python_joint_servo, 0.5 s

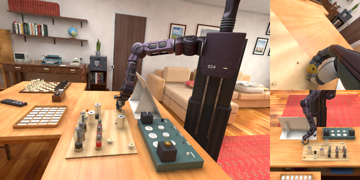R joints 58 81 -124 88 55 -57 162, 195 -562 821, 0 1 -100, -59 -81 -1, 21, tips 12 22 105, 20 56 106, 5 56 105, -8 34 56, -18 33 50. Torso joints 783. Base. Camera 1006 -31 1259, -85 -44 -28, -48 87 8
arm.servo_j([1.017, 1.409, -2.166, 1.533, 0.958, -0.999, 2.828])
arm.gripper.move(0.021)
arm.move_thumb(0.012, 0.022, 0.105)
arm.move_index(0.020, 0.056, 0.106)
arm.move_middle(0.005, 0.056, 0.105)
arm.move_ring(-0.008, 0.034, 0.056)
arm.move_little(-0.018, 0.033, 0.050)
torso.move(0.783)
base.move(0.000, 0.000, 0.000)

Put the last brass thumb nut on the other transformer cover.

arm.servo_j([1.016, 1.409, -2.166, 1.532, 0.958, -0.999, 2.828])
arm.gripper.move(0.002)
arm.move_thumb(0.014, 0.039, 0.100)
arm.move_index(0.019, 0.046, 0.103)
arm.move_middle(0.005, 0.048, 0.103)
arm.move_ring(-0.008, 0.034, 0.054)
arm.move_little(-0.018, 0.033, 0.048)
